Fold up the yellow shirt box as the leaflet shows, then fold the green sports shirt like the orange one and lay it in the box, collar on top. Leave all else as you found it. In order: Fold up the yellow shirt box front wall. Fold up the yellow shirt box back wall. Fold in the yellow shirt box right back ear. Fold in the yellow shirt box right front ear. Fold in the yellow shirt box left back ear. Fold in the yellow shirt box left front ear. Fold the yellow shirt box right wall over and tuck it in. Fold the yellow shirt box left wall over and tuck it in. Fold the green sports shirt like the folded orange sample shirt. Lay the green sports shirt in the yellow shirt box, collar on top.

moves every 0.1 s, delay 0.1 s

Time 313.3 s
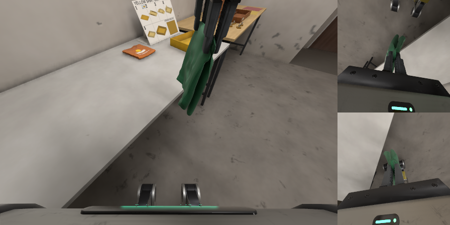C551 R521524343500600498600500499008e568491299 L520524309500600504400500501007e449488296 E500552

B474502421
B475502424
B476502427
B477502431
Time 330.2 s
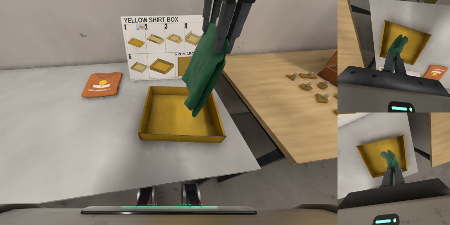C551 R529524342508600498600492498007e574487293 L528524309507600504400507502007e455489296 E500552

R534501499500500491500e509489489 L534501499500500491500
R534501499500500491500 L534502499500500490500
R534502499500500490500 L533503499500501490500
R534504499499501490500 L533504499500501491500
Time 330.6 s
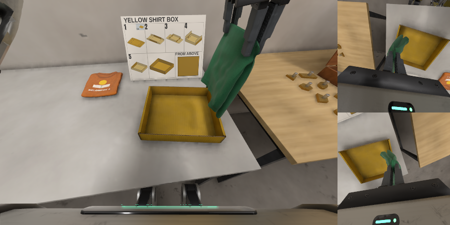C551 R543525342521598498598479498007e578483288 L543525308521598503402521502007e463491296 E500552

R532505499499501492500 L531505499500501491500
R529507499500500493500 L528507499500501492500
R525510499500500493500 L525510499500500493500
R521513499500500494500 L521513499500500494500
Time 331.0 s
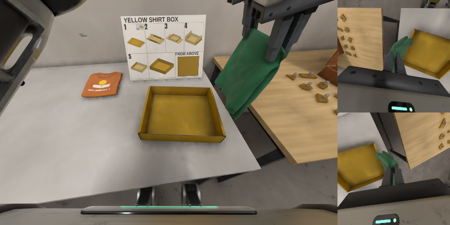C551 R558527341533594497594467497007e584484286 L556527308533594503406533504007e469495295 E500552

R516515499500500495500 L516515499499500495500
R512516500500500496500 L512516500500500496500
R508517500500500496500 L508517500500500496500
R504518500 L505517500
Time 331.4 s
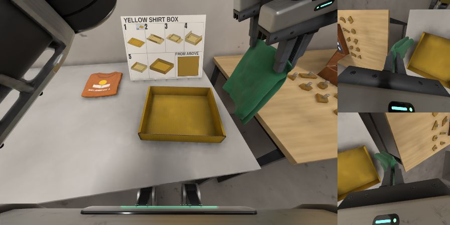C551 R565534341540592497592460497007e588486286 L564534307540592502408540504007e472499296 E500552

R501517500 L501516501
R500515500500500499500e499502502 L499515499500500499500
R498511500 L498512500
R497508500 L498509500
